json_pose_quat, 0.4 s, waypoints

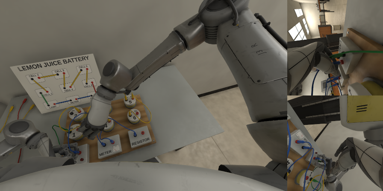R 253 222 228, -14 73 -67, -98 -19 0, 10, tips 17 32 122, 18 70 124, 7 47 80, -11 43 71. L 186 309 73, 28 -78 -56, 94 33 0, 0, tips 18 -39 122, 19 -60 123, 7 -48 68, -11 -46 61. Base. Camera 126 5 616, 59 2 -81, 4 -100 0
{"right": {"position": [0.253, 0.222, 0.228], "rotation": [0.256, -0.705, 0.583, 0.313], "gripper": 0.010, "thumb": [0.017, 0.032, 0.122], "index": [0.018, 0.070, 0.124], "middle": [0.007, 0.047, 0.080], "ring": [-0.011, 0.043, 0.071]}, "left": {"position": [0.186, 0.309, 0.073], "rotation": [0.382, 0.511, 0.722, -0.269], "gripper": 0.000, "thumb": [0.018, -0.039, 0.122], "index": [0.019, -0.060, 0.123], "middle": [0.007, -0.048, 0.068], "ring": [-0.011, -0.046, 0.061]}, "base": [0.000, 0.000, 0.000]}

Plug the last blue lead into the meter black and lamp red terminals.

{"right": {"gripper": 0.011, "thumb": [0.017, 0.031, 0.122]}, "left": {"position": [0.186, 0.308, 0.062], "thumb": [0.021, -0.068, 0.108], "index": [0.025, -0.034, 0.105], "middle": [0.007, -0.049, 0.068], "ring": [-0.011, -0.045, 0.061]}}
